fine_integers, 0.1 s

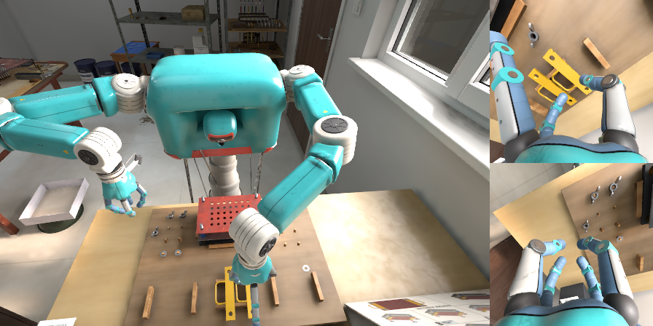R 338 -268 145, 0 0 -100, 93 36 0, 28, tips 0 -21 123, 21 0 124, 0 21 123, -21 0 123. L 553 45 90, 0 0 -100, 3 100 0, 29, tips 0 25 122, 96 0 109, 0 -18 122, -96 0 109. Base. Camera 767 -1 671, -73 10 -67, 12 99 1
33756,-26770,14469,17776,25898,-24,2812,0,-2055,12307,2052,0,12359,0,2097,12333,-2115,0,12350,55320,4494,8969,535,31380,35,2906,0,2491,12227,9613,0,10869,0,-1755,12169,-9629,0,10853,0,0,0

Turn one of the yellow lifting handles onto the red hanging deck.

33763,-26762,14482,17777,25896,-24,2796,0,-2080,12350,2039,0,12362,0,2086,12337,-2103,0,12353,55303,4491,7814,534,31393,32,2009,0,1691,12027,9513,0,10969,0,-1055,11869,-9529,0,10953,9,-2,2
